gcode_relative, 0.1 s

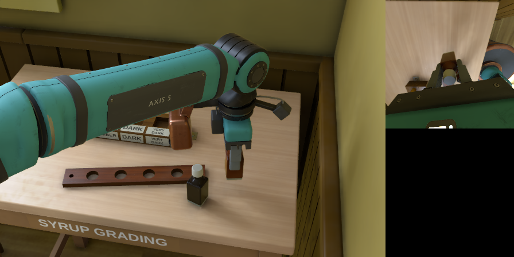R 492 -335 96, 0 -1 -100, -97 -24 0, 33. Camera -159 -390 761, 72 15 -67, 19 -98 -1

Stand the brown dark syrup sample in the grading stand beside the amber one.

G91 G1 X12.3 Y20.9 Z1.1 A0.0 B0.1 C-1.1 S23.5
